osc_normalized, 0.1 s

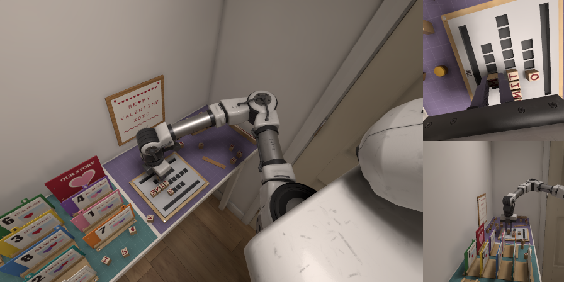R 647 142 43, 3 -12 -99, -97 -26 1, 19. Base. Camera 218 287 780, 50 -43 -75, -52 -85 14

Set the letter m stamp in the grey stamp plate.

[0.000, 0.000, -0.025, 0.000, 0.000, 0.000, 1.00, 0.000, 0.000, 0.000]
